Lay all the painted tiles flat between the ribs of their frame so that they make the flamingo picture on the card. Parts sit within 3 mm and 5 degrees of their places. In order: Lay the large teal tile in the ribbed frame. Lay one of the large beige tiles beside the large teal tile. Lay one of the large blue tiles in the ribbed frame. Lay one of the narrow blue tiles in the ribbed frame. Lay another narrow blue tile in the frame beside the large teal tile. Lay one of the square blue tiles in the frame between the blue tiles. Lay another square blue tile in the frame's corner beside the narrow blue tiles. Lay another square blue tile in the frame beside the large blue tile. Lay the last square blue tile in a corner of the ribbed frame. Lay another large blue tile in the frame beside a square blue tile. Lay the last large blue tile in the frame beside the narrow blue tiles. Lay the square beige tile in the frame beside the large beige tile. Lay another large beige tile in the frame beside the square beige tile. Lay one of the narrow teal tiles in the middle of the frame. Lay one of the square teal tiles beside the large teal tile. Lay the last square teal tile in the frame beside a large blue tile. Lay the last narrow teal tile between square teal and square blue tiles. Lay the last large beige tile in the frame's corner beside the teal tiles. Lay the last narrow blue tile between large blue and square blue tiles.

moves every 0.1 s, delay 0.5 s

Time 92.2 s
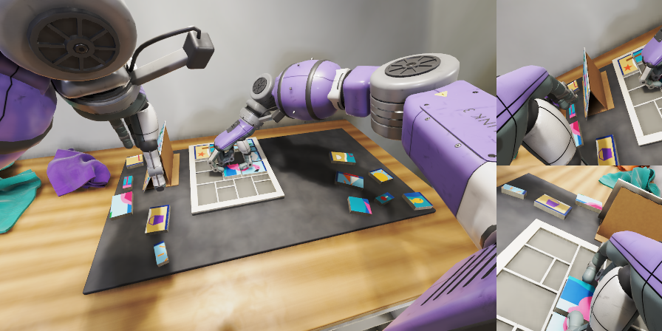C540 R490593361503597477402498479024t517520606i517574607m506545564r490542557e557529326 L463548318500600500547500412096t515512623i521394624m504394625r487393622e413531266 E472540

R500500500500499501500
hold
R500500500500500500500
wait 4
R500499500
R500498500
hold
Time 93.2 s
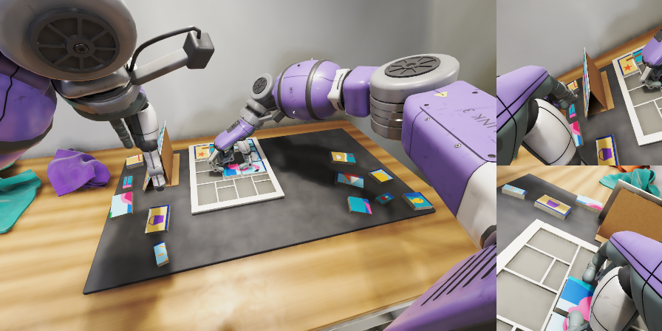C540 R489593361502597477402497478024t517520606i517574607m506545564r490542557e557529326 L463548318500600500547500412096t515512623i521394624m504394625r487393622e413531266 E472540

hold
R500501499
hold
R500501500
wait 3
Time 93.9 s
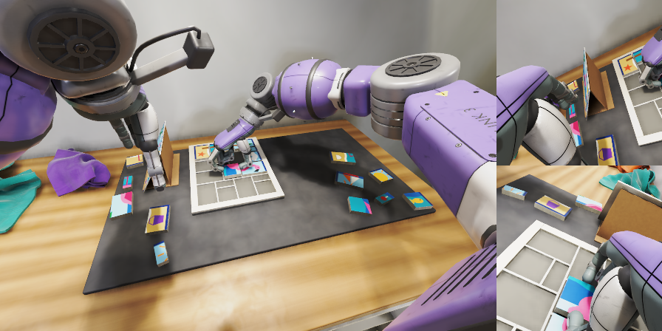C540 R489593361502597477402497478024t517520606i517574607m506545564r490542557e557528326 L463548318500600500547500412096t515512623i521394624m504394625r487393622e413531266 E472540

Rt499502500i500498500
Rt500501500i500499500
Rt500499500i500501500
Rt500498500i500502500
Rt500497500i500503500
